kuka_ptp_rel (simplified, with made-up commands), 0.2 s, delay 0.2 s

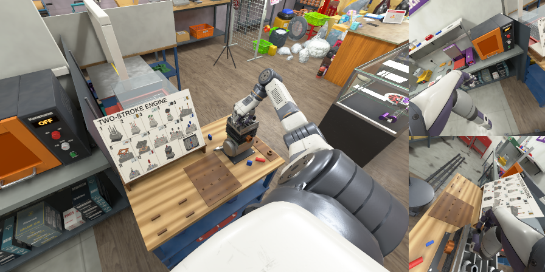R joints 18 53 17 55 76 -104 -99, 424 -600 242, 0 0 -100, 37 93 0, 5, tips 17 31 107, 18 58 108, 6 44 74, -10 40 66, -21 39 59. L joints -13 67 52 118 85 -95 16, 395 466 514, 0 -17 -98, -100 -1 0, 96, tips 15 12 123, 21 -106 124, 4 -106 125, -13 -107 122, -28 -104 102. Torso joints 905. Base. Head -44 47. Camera 107 -56 816, 49 -48 -73, -70 -72 0

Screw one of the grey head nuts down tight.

R: PTP_REL {A1 -8.27, A2 -4.57, A3 8.09, A4 11.70, A5 -5.78, A6 9.21, A7 20.97}
R: GRIP(0.0)
R: SET_thumb({thumb_x 3.1, thumb_y 19.1, thumb_z -15.2})
R: SET_index({index_x 4.9, index_y -15.8, index_z -15.0})
R: SET_middle({middle_x 0.0, middle_y -0.2, middle_z -1.8})
R: SET_ring({ring_x 0.0, ring_y 0.0, ring_z -2.3})
R: SET_little({little_x -0.3, little_y -0.1, little_z -1.5})
L: PTP_REL {A1 -0.03, A2 -0.07, A3 -0.05, A4 -0.32, A5 -0.03, A6 0.08, A7 -0.32}
